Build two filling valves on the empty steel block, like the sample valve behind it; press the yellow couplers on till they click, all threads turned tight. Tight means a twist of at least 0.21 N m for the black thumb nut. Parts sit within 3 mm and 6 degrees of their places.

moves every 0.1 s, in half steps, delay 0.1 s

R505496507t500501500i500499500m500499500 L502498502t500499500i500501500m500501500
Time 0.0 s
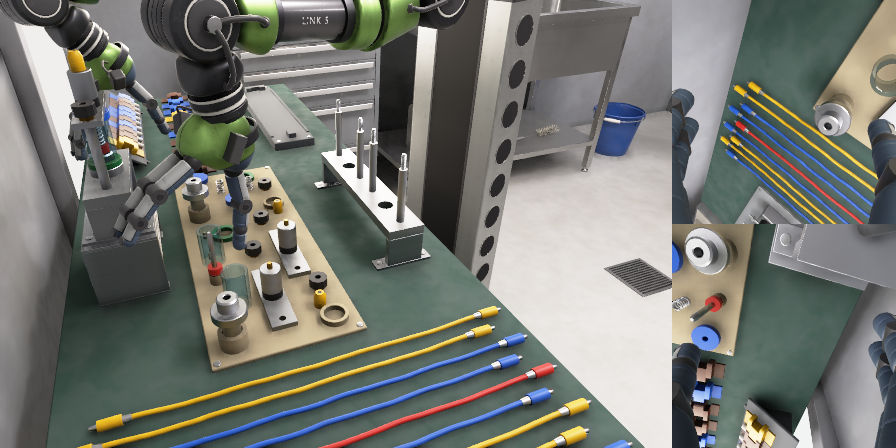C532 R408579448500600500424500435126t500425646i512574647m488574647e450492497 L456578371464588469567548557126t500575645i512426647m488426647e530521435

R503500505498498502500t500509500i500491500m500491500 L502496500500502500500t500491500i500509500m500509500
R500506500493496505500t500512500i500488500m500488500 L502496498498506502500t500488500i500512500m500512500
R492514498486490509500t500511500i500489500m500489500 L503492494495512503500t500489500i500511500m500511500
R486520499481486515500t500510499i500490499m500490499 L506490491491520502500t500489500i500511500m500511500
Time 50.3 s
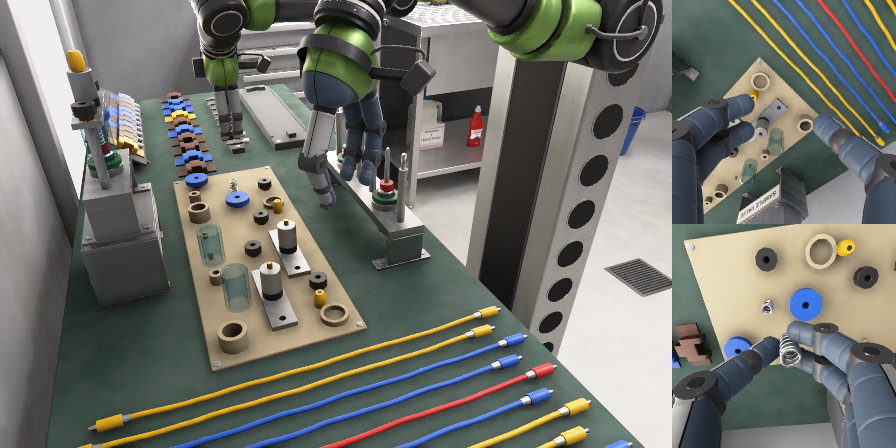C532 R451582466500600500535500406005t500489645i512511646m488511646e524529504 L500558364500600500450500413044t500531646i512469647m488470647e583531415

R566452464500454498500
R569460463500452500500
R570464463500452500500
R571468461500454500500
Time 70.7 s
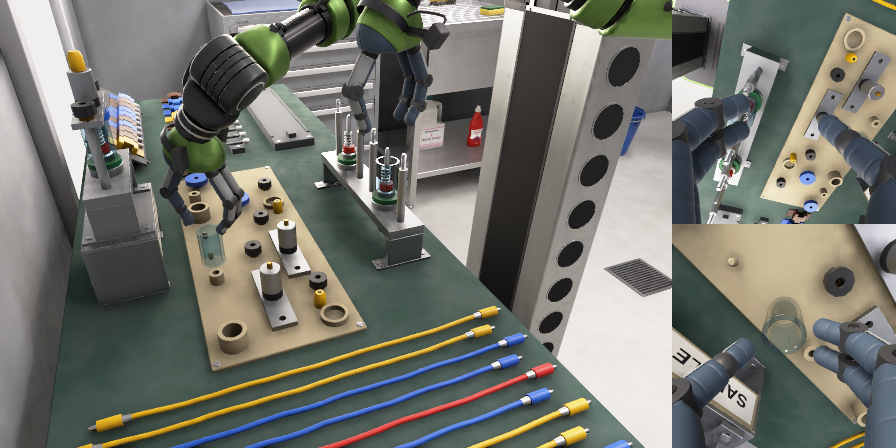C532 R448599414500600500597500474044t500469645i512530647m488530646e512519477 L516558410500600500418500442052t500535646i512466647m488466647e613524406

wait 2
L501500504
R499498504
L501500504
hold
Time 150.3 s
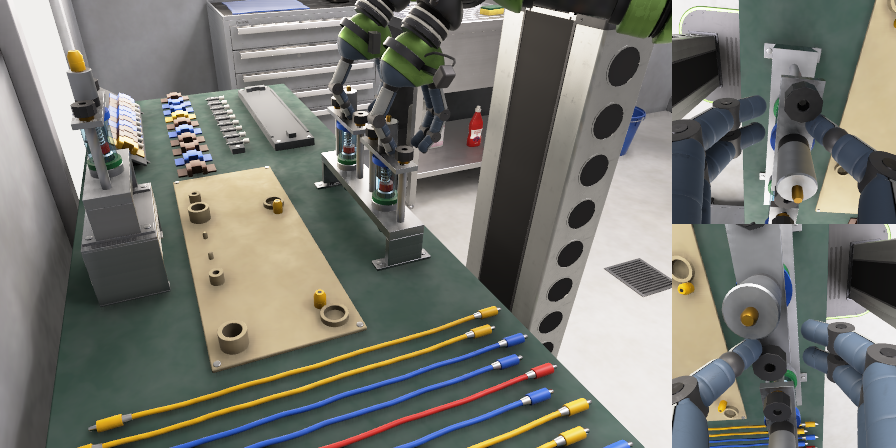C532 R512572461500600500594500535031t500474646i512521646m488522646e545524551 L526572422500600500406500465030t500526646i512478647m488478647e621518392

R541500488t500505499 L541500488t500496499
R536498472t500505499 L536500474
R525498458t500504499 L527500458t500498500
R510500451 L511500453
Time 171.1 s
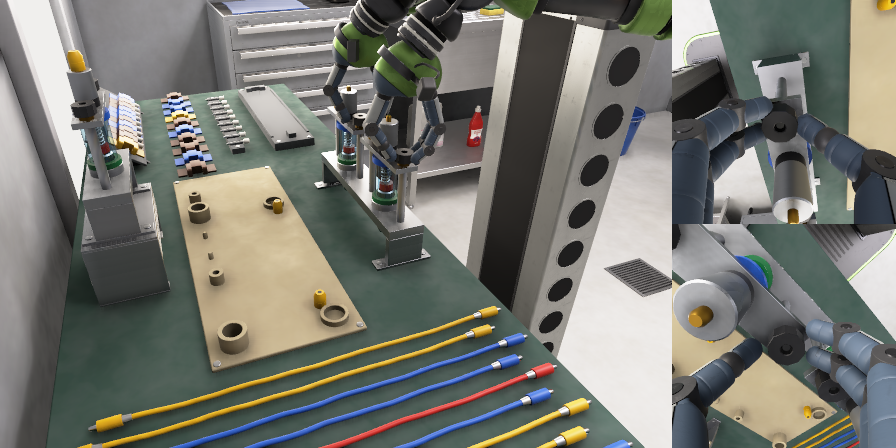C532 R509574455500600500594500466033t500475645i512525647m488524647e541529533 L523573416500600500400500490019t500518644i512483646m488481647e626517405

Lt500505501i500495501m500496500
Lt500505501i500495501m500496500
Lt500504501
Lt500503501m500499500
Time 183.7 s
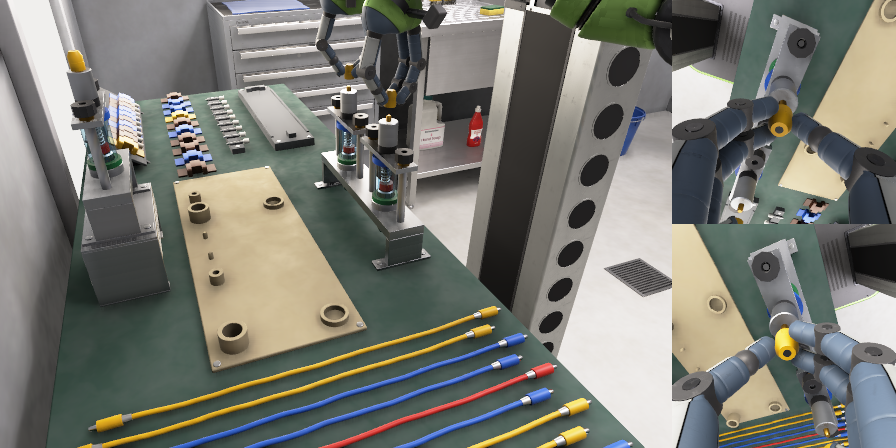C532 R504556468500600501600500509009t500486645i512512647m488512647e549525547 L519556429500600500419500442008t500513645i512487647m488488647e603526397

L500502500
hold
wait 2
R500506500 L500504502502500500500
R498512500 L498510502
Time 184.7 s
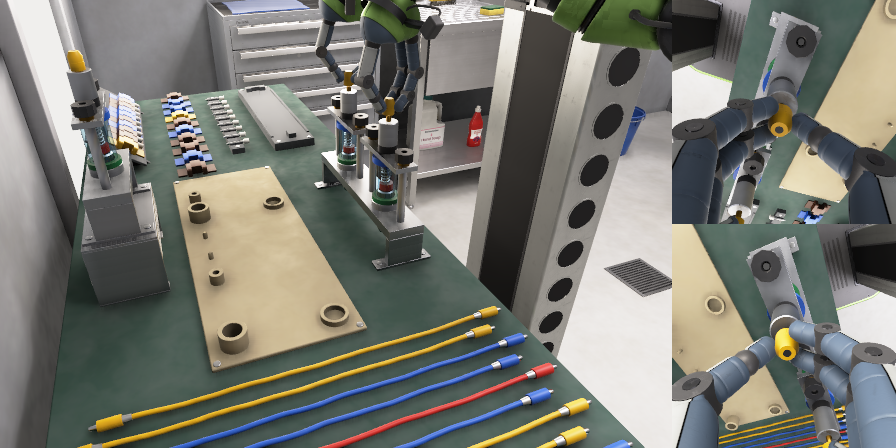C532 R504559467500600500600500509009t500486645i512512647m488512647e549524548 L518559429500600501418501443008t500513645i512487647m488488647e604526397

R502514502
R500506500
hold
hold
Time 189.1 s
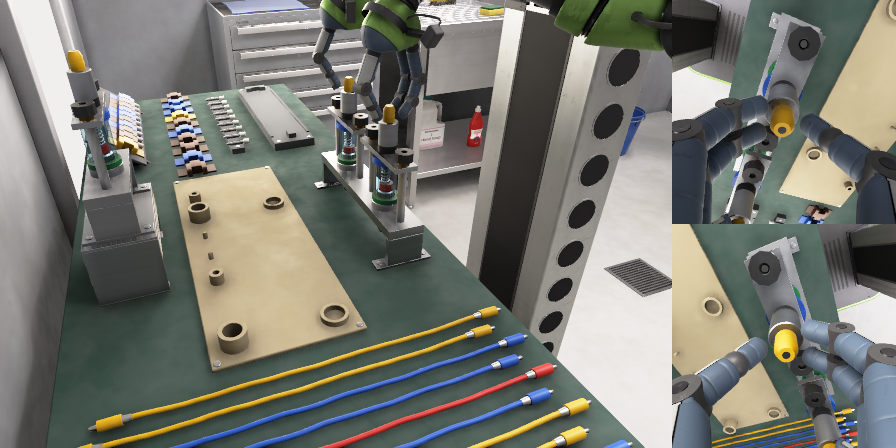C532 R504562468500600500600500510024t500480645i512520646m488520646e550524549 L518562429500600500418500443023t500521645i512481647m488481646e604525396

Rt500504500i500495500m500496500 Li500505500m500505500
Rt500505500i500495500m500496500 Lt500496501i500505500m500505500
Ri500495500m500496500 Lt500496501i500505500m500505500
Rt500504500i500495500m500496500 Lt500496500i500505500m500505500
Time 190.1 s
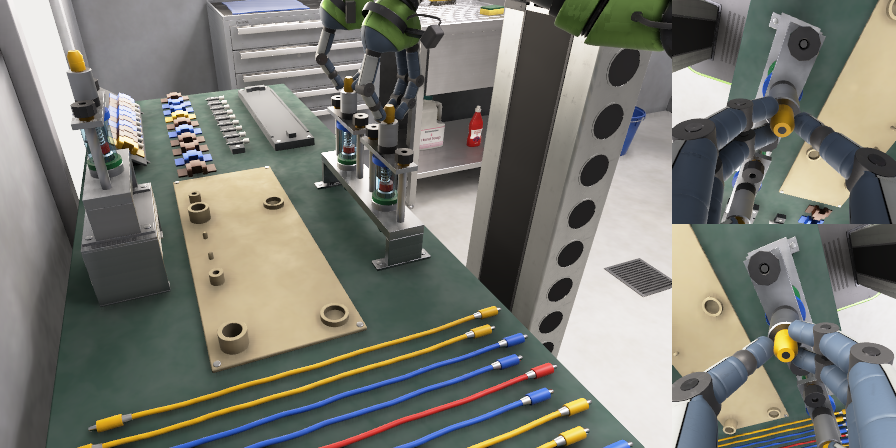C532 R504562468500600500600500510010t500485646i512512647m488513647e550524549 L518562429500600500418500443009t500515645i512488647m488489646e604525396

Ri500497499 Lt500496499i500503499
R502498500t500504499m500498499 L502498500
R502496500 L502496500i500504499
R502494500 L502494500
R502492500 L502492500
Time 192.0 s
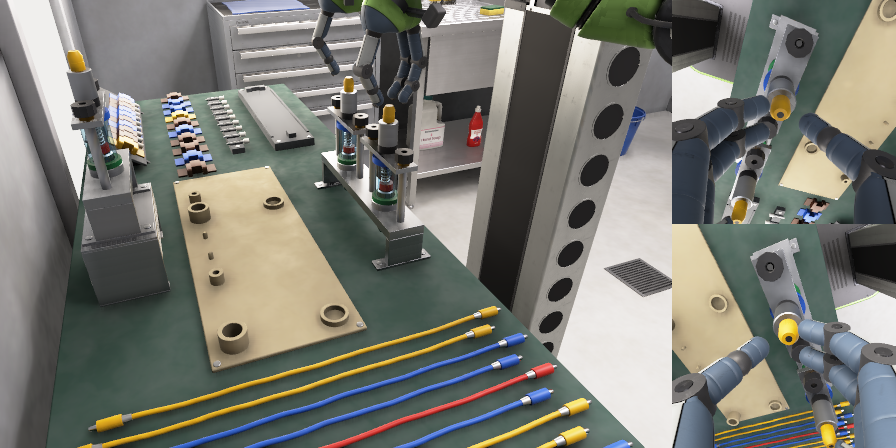C532 R503554468500600500600500510023t500479646i512519647m488519647e549525547 L518554429500600500418500443022t500521646i512481647m488481647e603526397

R420444525t500490499 L455444430i500490500
R404450530 L443448415m500494500
R391456534t500498500 L437456404
R387462535 L434462401
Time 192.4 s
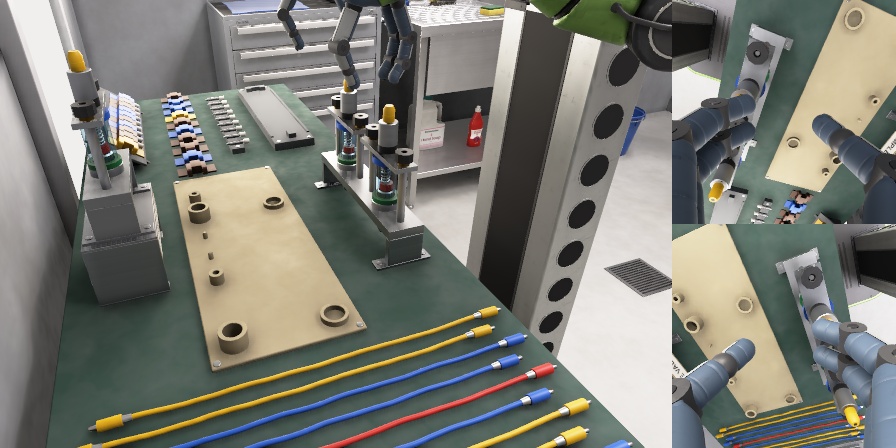C532 R489544472501600500600499510044t500469645i512530646m488530647e553527537 L510544416501600501418501443044t500531646i512470647m488470647e599528406

R387470535 L434470399
R391476534 L437476404
R402484532 L444484414
R417490527 L452492425
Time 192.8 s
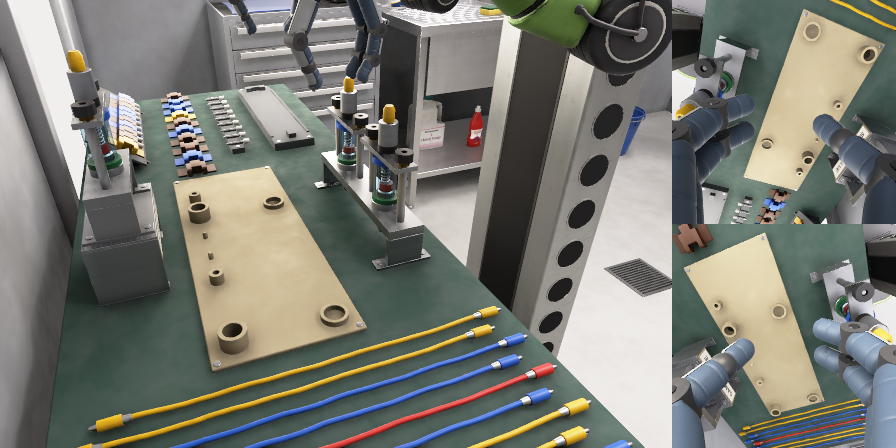C532 R468539478501600500600499510045t500468645i512530646m488531647e547530522 L498539398501600501418501443044t500531646i512470647m488470647e586530413

R439502521 L466502444
R460508515 L479510463
R482510509 L491508482
hold
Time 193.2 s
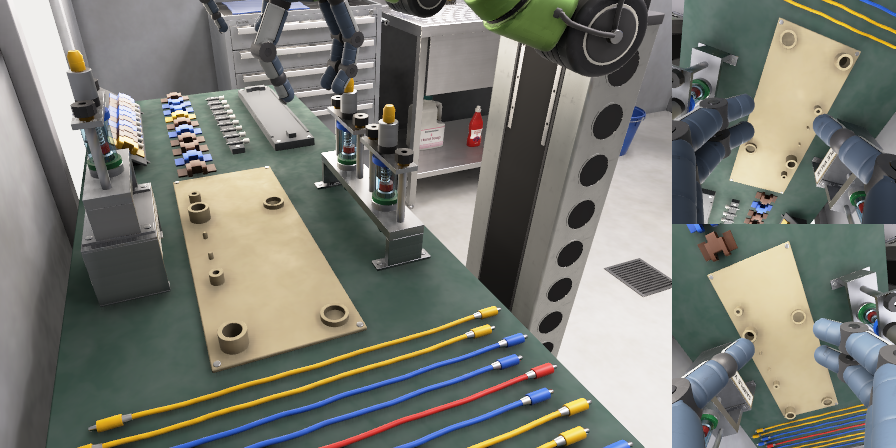C532 R457540481501600500600499510045t500468645i512530646m488531647e539531516 L492540388501600501418501443044t500531646i512470647m488470647e577531412

R502500502
L502500500
hold
hold
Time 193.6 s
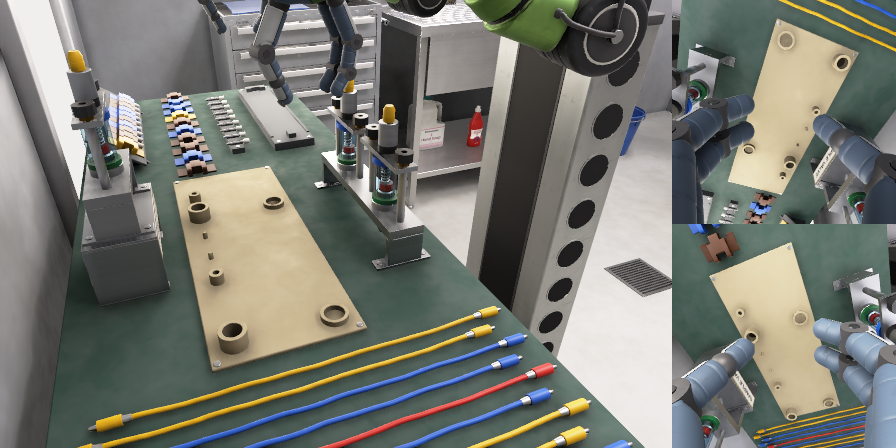C532 R457540482500600500600500510045t500468645i512530646m488531647e539531516 L491540388500600500418500443044t500531646i512470647m488470647e577531412

hold
hold
hold
hold
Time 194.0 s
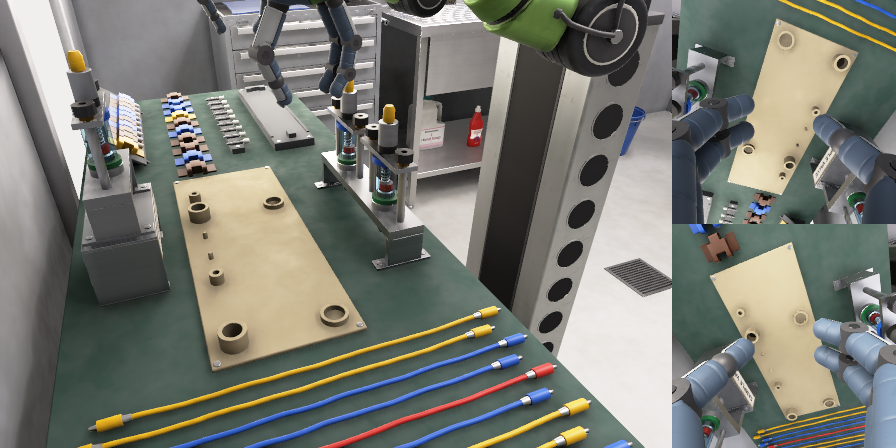C532 R457540482500600500600500510045t500468645i512530646m488531647e539531516 L491540388500600500418500443044t500531646i512470647m488470647e577531412

hold
hold
hold
hold
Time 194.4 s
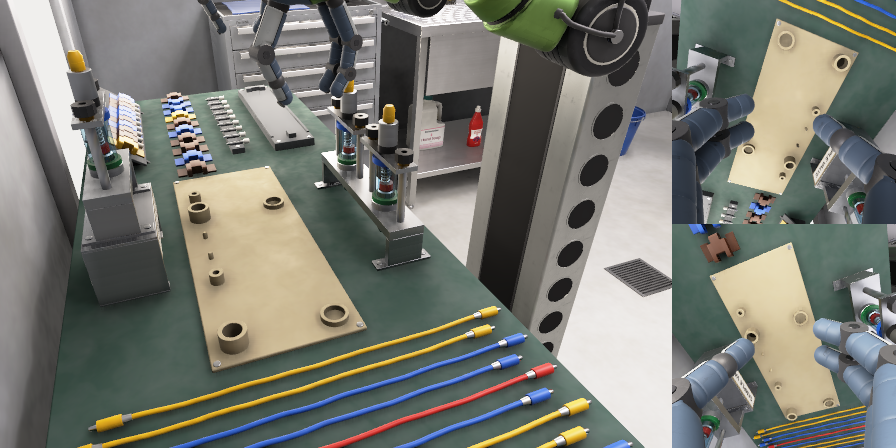C532 R457540482500600500600500510045t500468645i512530646m488531647e539531516 L491540388500600500418500443044t500531646i512470647m488470647e577531412

done
